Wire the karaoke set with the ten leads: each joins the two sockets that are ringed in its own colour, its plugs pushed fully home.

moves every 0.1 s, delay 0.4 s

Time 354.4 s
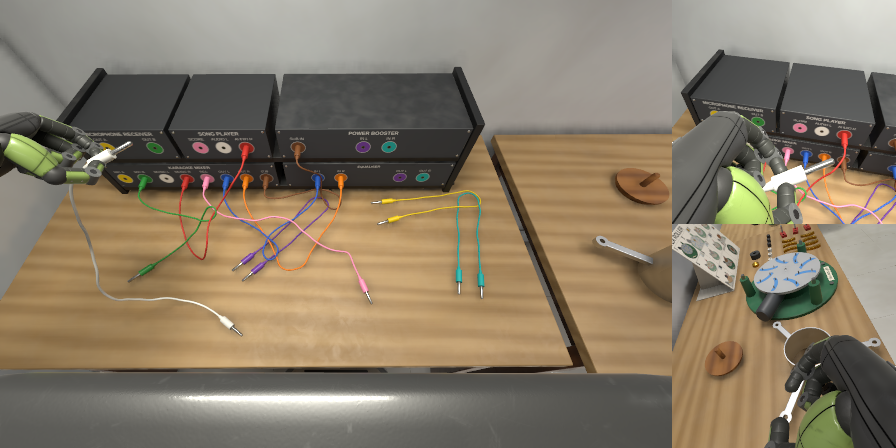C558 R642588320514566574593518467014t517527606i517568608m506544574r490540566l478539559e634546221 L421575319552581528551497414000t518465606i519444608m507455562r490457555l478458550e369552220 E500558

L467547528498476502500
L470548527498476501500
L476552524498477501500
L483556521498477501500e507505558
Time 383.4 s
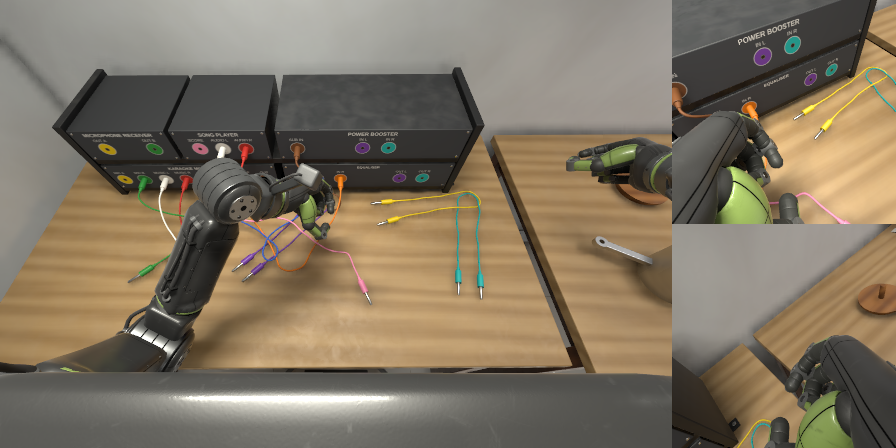C559 R607595344448566554581518556014t517527606i517568608m506544574r490540566l478539559e635547232 L501615320546586478475489404015t517474606i517432607m506457574r490460566l478461560e430621267 E500558

L512551494502531495500
L512547494501529495500
L508536495501522497500
L505522497502514498500
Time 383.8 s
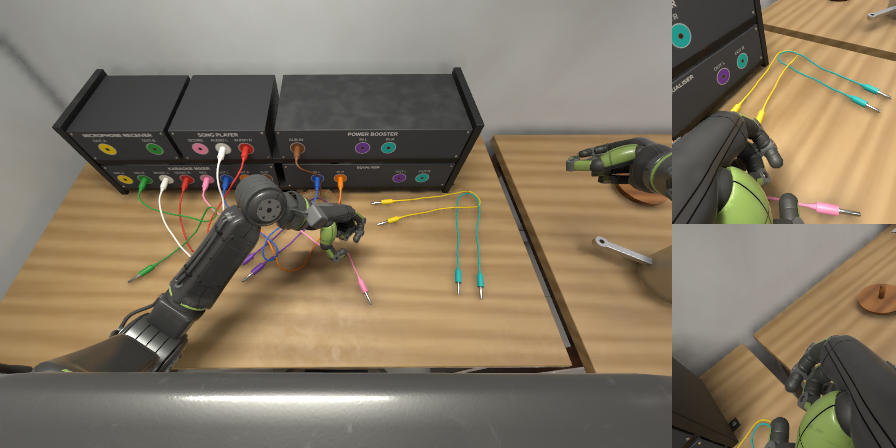C559 R607595344448566554581518556014t517527606i517568608m506544574r490540566l478539559e635547232 L510634314534585461431494428015t517474606i517432607m506457574r490460566l478461560e427621266 E500558

L501511498501507499500
hold
L499499499
hold
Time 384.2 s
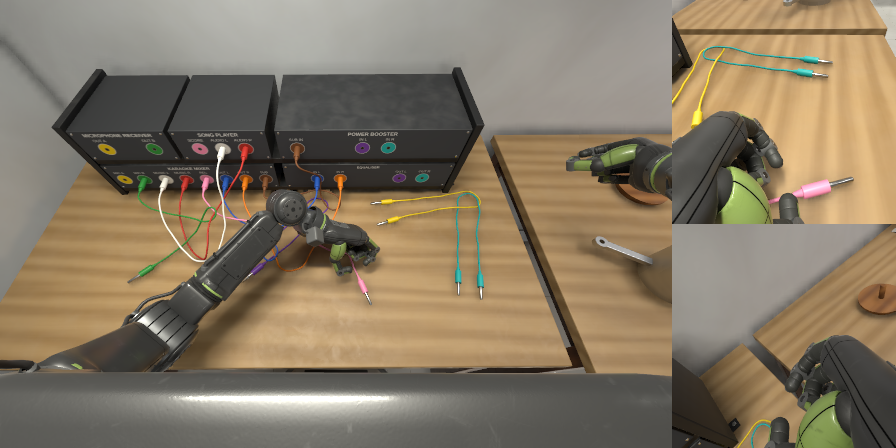C559 R607595344448566554581518556014t517527606i517568608m506544574r490540566l478539559e635547231 L514652311521584451408500460015t517474606i517432607m506456574r490460566l478461560e431620271 E500558

hold
hold
L501502495
L503506491
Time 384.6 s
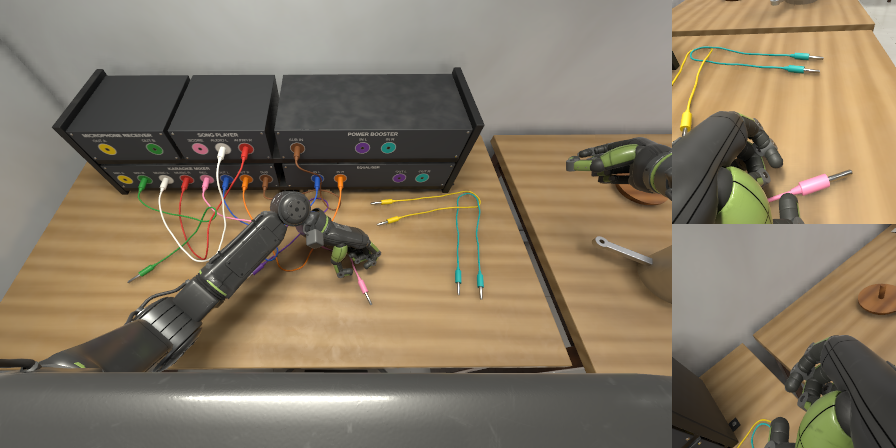C559 R607595344448566554581518556014t517527606i517568608m506544574r490540566l478539559e635547232 L514654311520585451407501464015t517474606i517432607m506456574r490460566l478461560e432620272 E500558

L505510487
L506513485501499501500
L504514489
L501513494500500500500
L499510498
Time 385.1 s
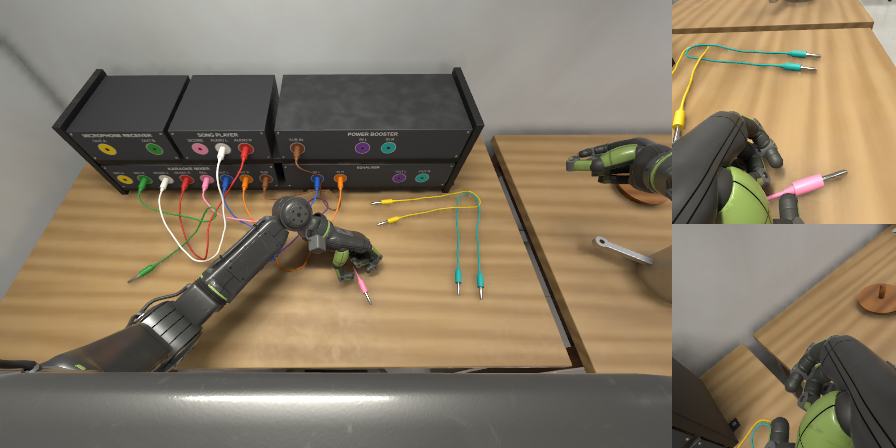C559 R607595344448566554581518556014t517527606i517568608m506544574r490540566l478539559e635547232 L515656309520585451407500463015t517474606i517432607m506456574r490460566l478461560e432620270 E500558

L499506499
Lt499500501
hold
Li499500501
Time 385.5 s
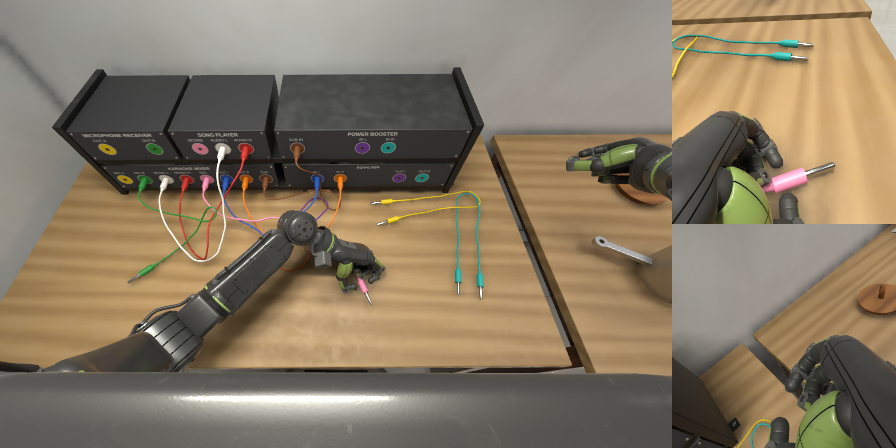C559 R607595344448566554581518556014t517527606i517568608m506544574r490540566l478539559e635547232 L517662305520585451407500463014t518474606i517433607m506456574r490460566l478461560e433622267 E500558

Lt498500502
Lt499496501i500504501
hold
Li500504501
Lt499496500i500504500
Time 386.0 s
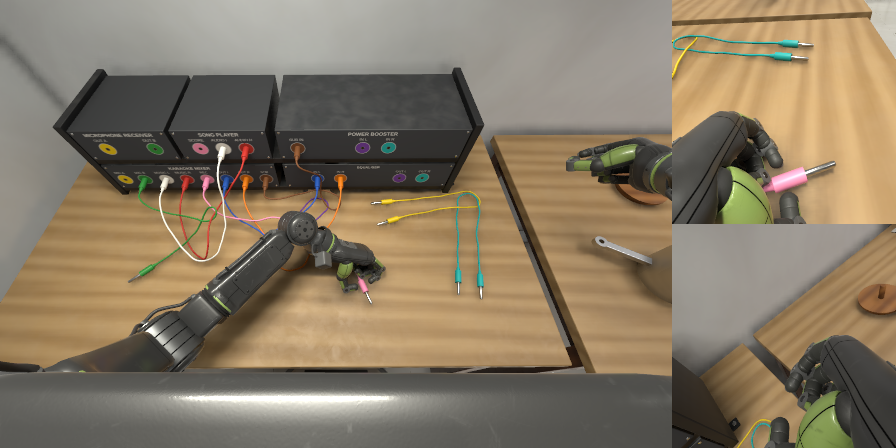C558 R607595345448566554581518556014t517527606i517568608m506544574r490540566l478539559e635547232 L517662306520585451407500463014t518474606i518433607m506456574r490460566l478461560e433622267 E500558

Li501504500
Li501504500
Lt498503501i500504501
Li500504501
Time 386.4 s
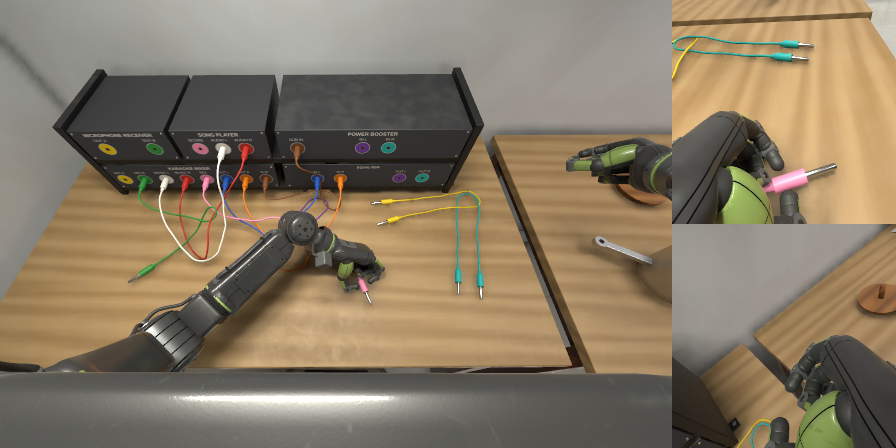C558 R607595345448566554581518556014t517527606i517568608m506544574r490540566l478539559e635547232 L518662306520585451407501463010t519471606i518436607m506457574r490460566l478461560e433622267 E500558

Li500504501
Li500504501
Li500504501
Li500504501
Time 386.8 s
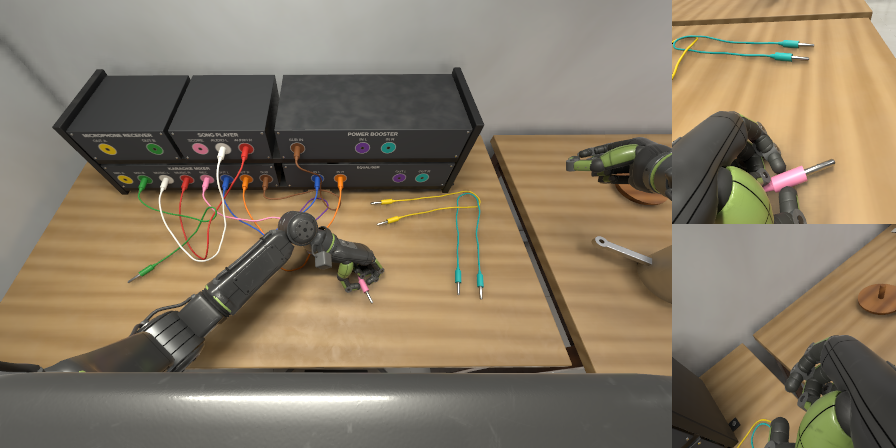C558 R607595344448566554581518556014t517527606i517568608m506544574r490540566l478539559e635547232 L518662306520585451407501463006t519469606i519440607m506457574r490460566l478461560e433622267 E500558

Li501504500
Lt499499500i500501499l501500499
Lt499496499i500503498m500500497r500500497l501499498
Ll501500497
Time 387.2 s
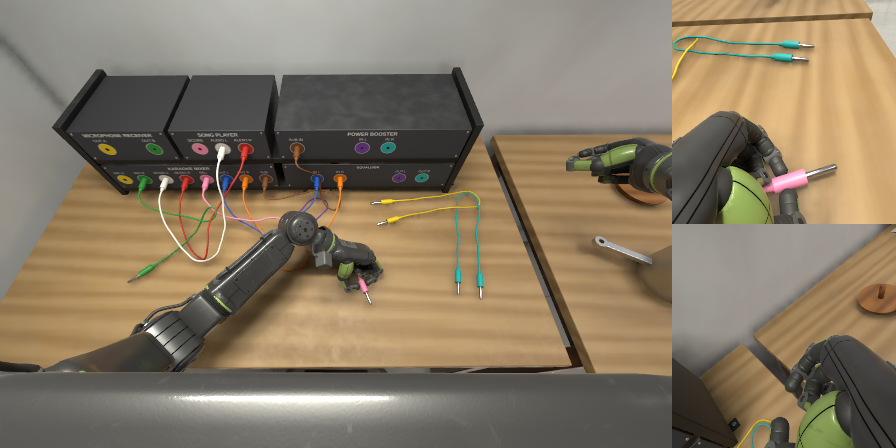C558 R607595344448566554581518556014t517527606i517568608m506544574r490540566l478539559e635547232 L518662306520585451407501462006t519470606i519444608m506456574r490460566l478461560e433622267 E500558

Lm500500497r500500497
Lm500500497r500500497l500500497
hold
Lt499498499i501504499m500500497r500500497l501499498
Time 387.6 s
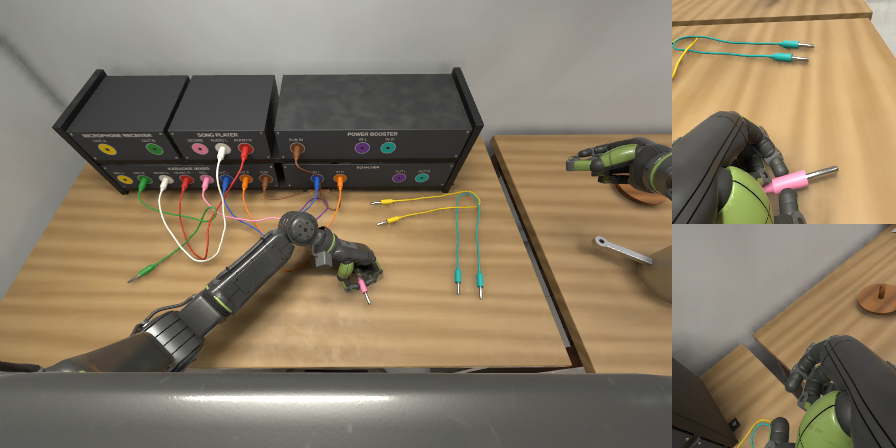C558 R607595344448566554581518556014t517527606i517568608m506544574r490540566l478539559e635547232 L518662306520585451407500463004t519470605i519445607m506456574r490460566l479461559e433622267 E500558

Lm500500497r500500497l501499498
Lt499495498i501507497m500500497r500499498l500499498
L498502499t500485493i503516491
L498499499t502475485i506524482
L497493499500499501500t503471479i507527476m500499498r500499498l500499499
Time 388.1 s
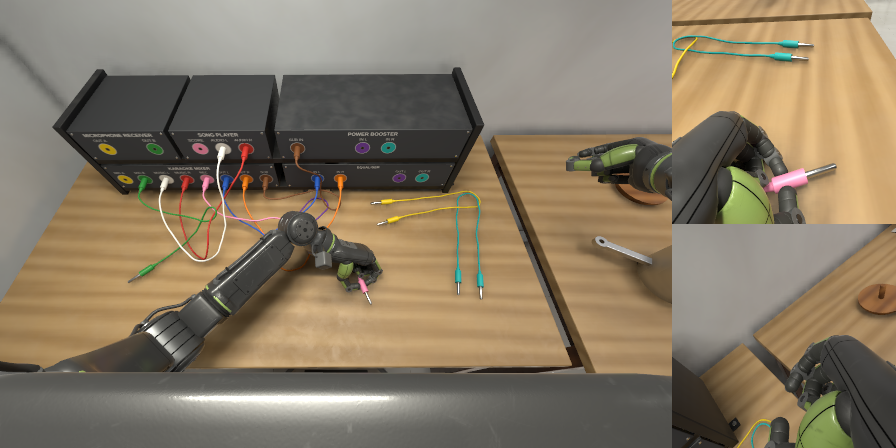C558 R607595345448566554581518556014t517527606i517568608m506544574r490540566l478539559e635547232 L518662306520585451407501463003t519468606i519445607m507456568r490460561l479460555e433622267 E500558

L496486500500496501500t503471478i507529475l500499498e498501496
L491478503500489501500t503473481i507527478m500499497r500499498
L485472504499482501500t502477485i506525482m500500497r500499497l500499498
L479467505498475502500t501482488i505522485m500500497l500499498
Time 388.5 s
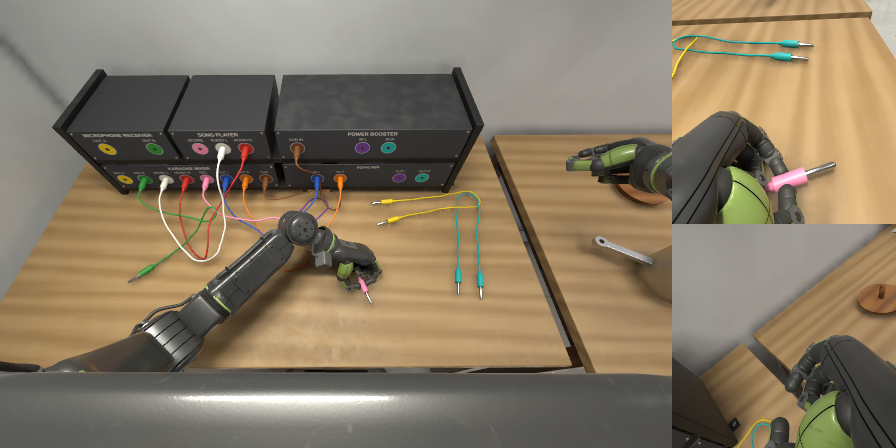C559 R607595344448566554581518556014t517527606i517568608m506544574r490540566l478539559e635547232 L517661305520585451407500462001t519466606i519445608m507456566r490459559l479460553e433622267 E500558

L475465507498471503500t501483489i505520486m500499498
L470469509497469503500t501480487i505523483r499499499
L466476510497468503500t501477484i506525480m500500501r499499500e489503475
L462483511497468502500t502474481i507527477l500500501
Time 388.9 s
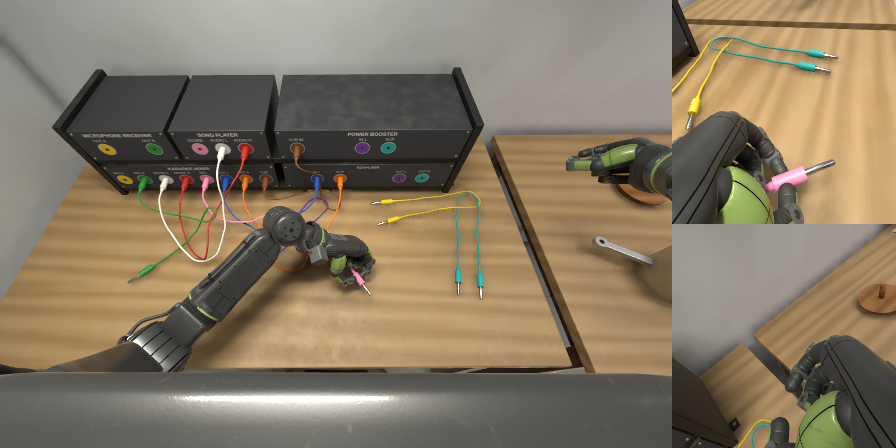C559 R607595344448566554581518556014t517527606i517568608m506544574r490540566l478539559e635547232 L513651307528585455417498444000t519465606i519444608m507455562r490458556l478458551e429623263 E500558

L459487512496469501500t503472478i508529474
L457489513495469501500t503471477i508530472
L457491514496468501500
L458491513496468501500
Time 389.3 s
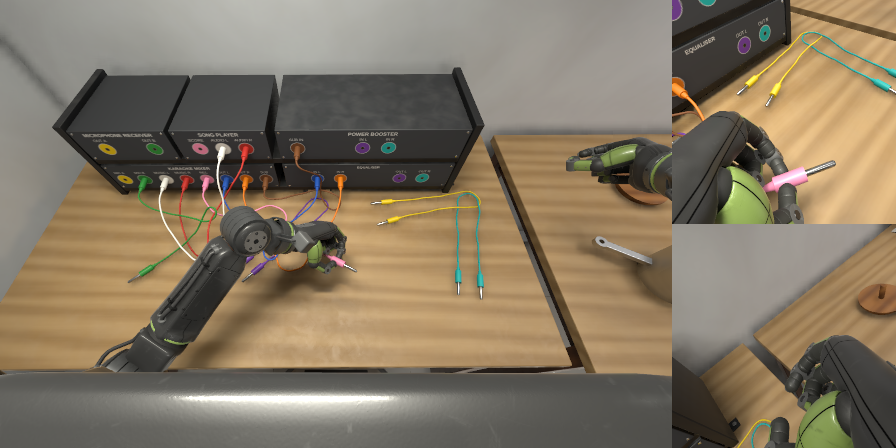C559 R607595344448566554581518556014t517527606i517568608m506544574r490540566l478539559e635547232 L500639312542585469452492412001t519466607i519445608m507455562r490457555l478458550e422623253 E500558

L458491513496468500500
L458491513496468500500
L458491513495468499500
L458490513495468498500
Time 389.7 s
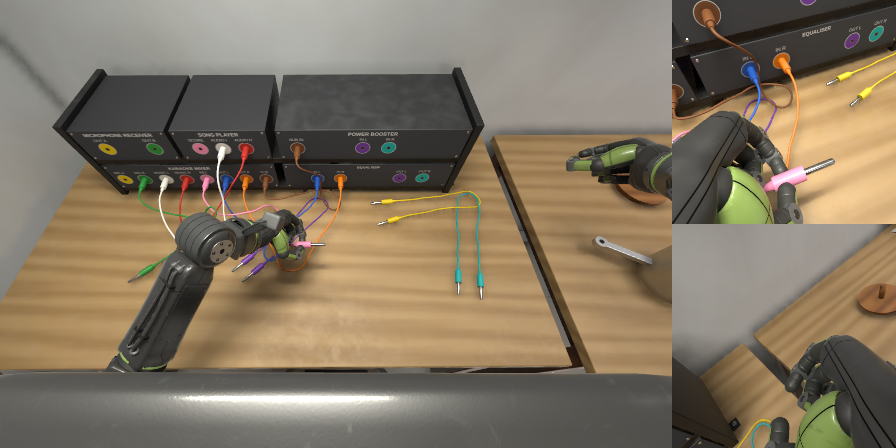C559 R607595344448566554581518556014t517527606i517568608m506544574r490540566l478539559e635547232 L482635319552585488499486401000t519465606i519444608m507455562r490457555l478458551e419624243 E500558

L459491514496468498500
L459491514496468498500
L459491514496469498500
L459490514497469497500e505499521
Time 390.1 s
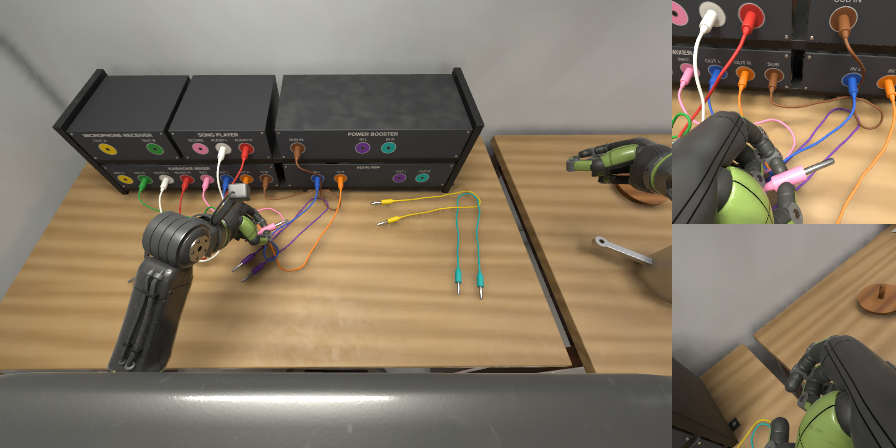C558 R607595344448566554581518556014t517527606i517568608m506544574r490540566l478539559e635547232 L463630325554584508545479413000t519465606i519444608m507455562r490457555l478458551e422625239 E500558

L460490514498468497500e497497524
L460488513498468497500t503474480i508530474e500496527
L462487514498470497500t502477484i507527478m500499499r500499499l500500499e506495530
L469490516499475497500t502481487i506524482m500499498r500499498e507494529
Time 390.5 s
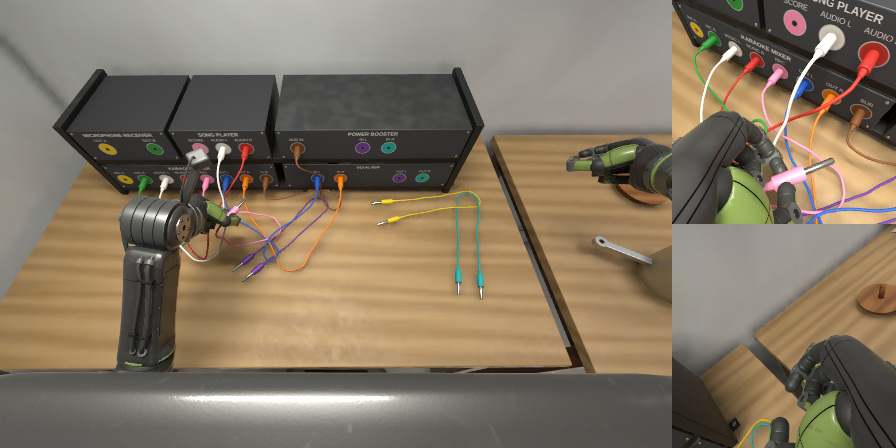C558 R607595344448566554581518556014t517527606i517568608m506544574r490540566l478539559e635547232 L445626332548583529579473445000t519465606i519444608m507455562r490457555l478458551e428627244 E500558

L477494517499481497500t501485490i505521485e505494526
L486497515500489498500t500488492i504518488m500500499r500500499
L494500511500496500500t500487492m500501501r500500501
L498501505l501500501
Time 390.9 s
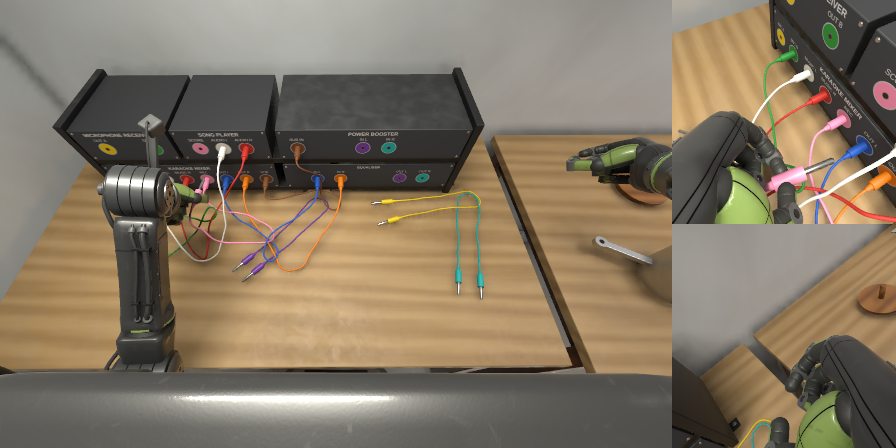C559 R607595344448566554581518556014t517527606i517568608m506544574r490540566l478539559e635547232 L428621339534582546594468487000t519465606i519444608m507455562r490457555l477457550e429625255 E500558

L499499501m500500502
hold
L499499499500499500500
hold
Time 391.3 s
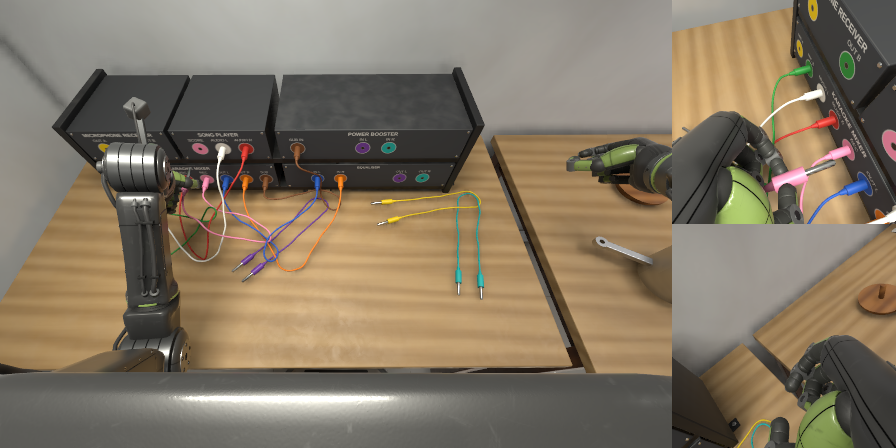C559 R607595344448566554581518556014t517527606i517568608m506544574r490540566l478539559e635547231 L423621345529581550594466500001t519466606i519445608m507455561r490456555l477457550e430623263 E500558

hold
L500500503500501500500
L500500508499501500500
L500499515497501500500
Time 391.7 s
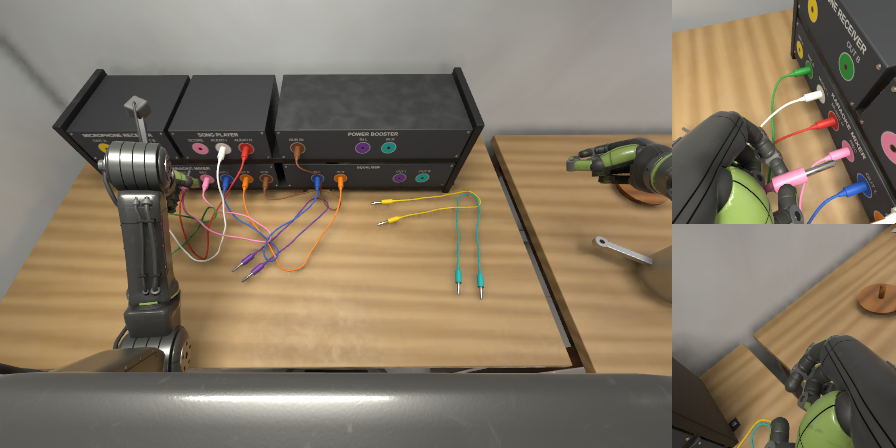C559 R607595344448566554581518556014t517527606i517568608m506544574r490540566l478539559e635547232 L423620345529581550594466501002t519466606i519445608m507454562r490456555l478457550e430623263 E500558

L500499520496502500500
L500499522496502500500
L500499520497502499500
L500499514498501499500
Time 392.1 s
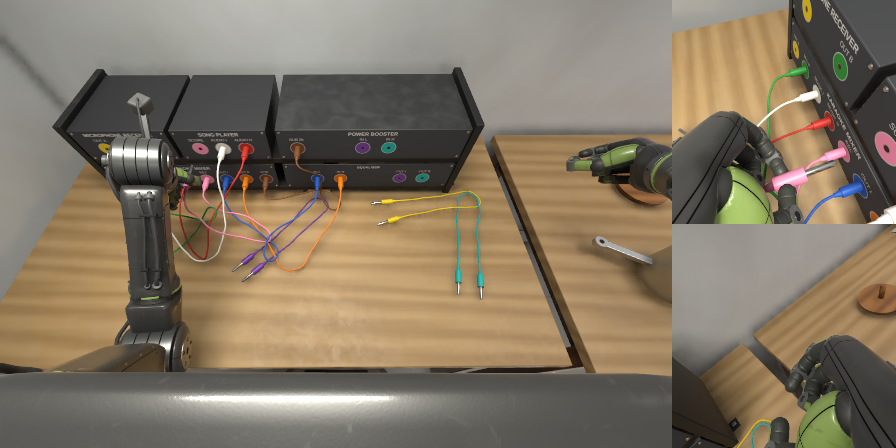C559 R607595344448566554581518556014t517527606i517568608m506544574r490540566l478539559e635547232 L423621348529582549594466501002t519466606i519445608m507454562r490456555l478457550e430622265 E500558

L499499508
hold
hold
hold
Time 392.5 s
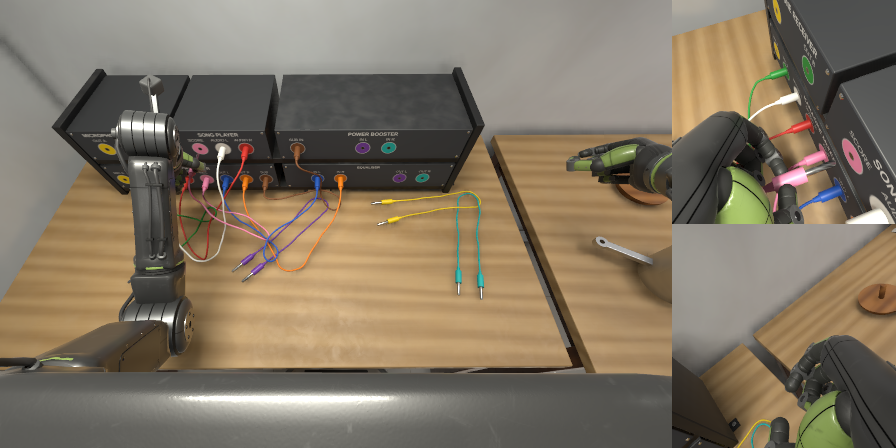C559 R607595344448566554581518556014t517527606i517568608m506544574r490540566l478539559e635547231 L423621357531585543594466500002t519466606i519445608m507454562r490456555l478457550e431618274 E500558

L499499501
L499499503
L499499505
L499499506
L499499507e495496505
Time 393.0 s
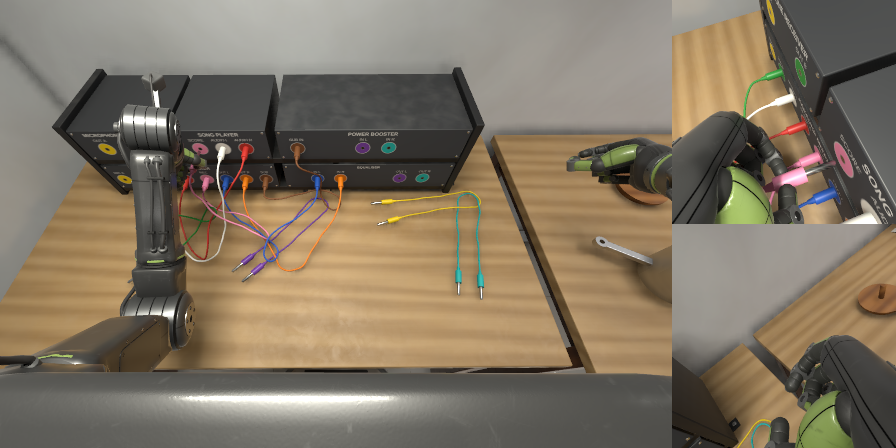C559 R607595344448566554581518556014t517527606i517568608m506544574r490540566l478539559e635547231 L423621358531585543594466500002t519466606i519445608m507454562r490456555l478457550e431617276 E500558

L500499508e492494506
L500498509e493494507
L500498510e494494507
L500499511t501483490i505520485
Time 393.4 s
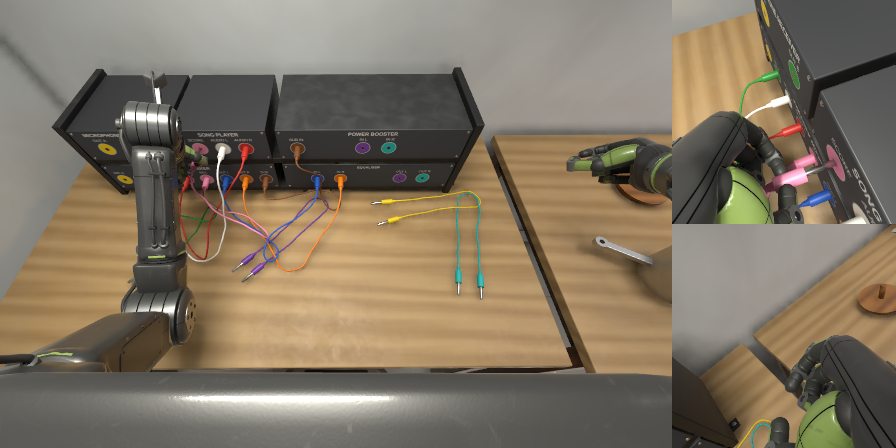C559 R607595344448566554581518556014t517527606i517568608m506544574r490540566l478539559e635547231 L423621361531585543594466500002t519466606i519445608m507454562r490456555l478457550e431616278 E500558

L500499511t501480488i505523483
L500498509501500500500t502477485i506525479
L500499508t504475483i507527477
Lt504472480i508529474
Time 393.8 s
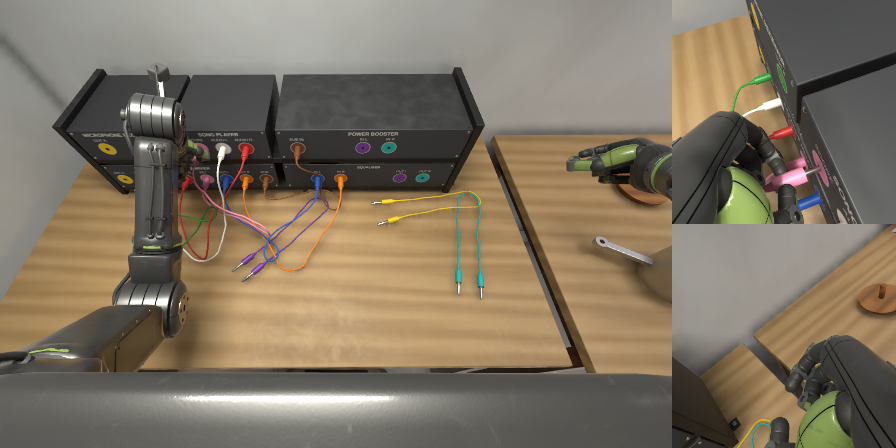C559 R607594344448566554581518556014t517527606i517568608m506544574r490540566l478539559e635547232 L424620365531585543594466500002t519466606i519445608m507454562r490456555l478457550e428614281 E500558

L500498504t504471478i508530472
hold
Lt504472479
L500499503
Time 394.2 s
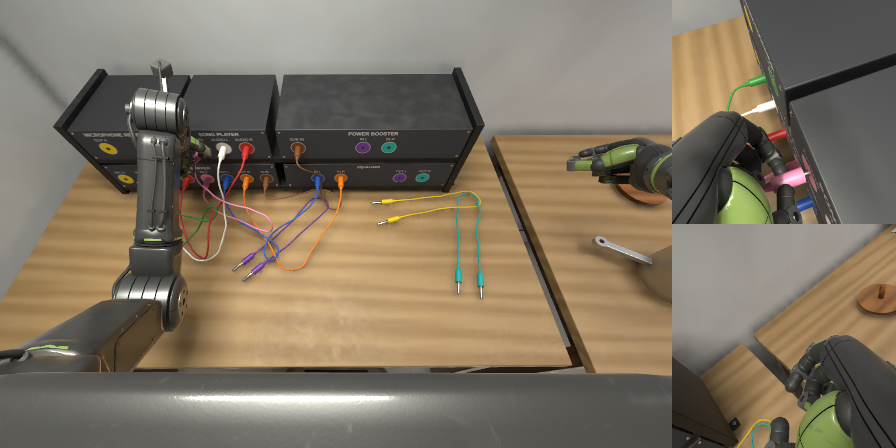C558 R608594345448566554581518556014t517527606i517568608m506544574r490540566l478539559e635547232 L424621368530585543594466501001t518466606i519445608m507454562r490456555l478457550e428612283 E500558

L500499505
L499498507
L499498509
L499499511
L499499511t506472478i508531474
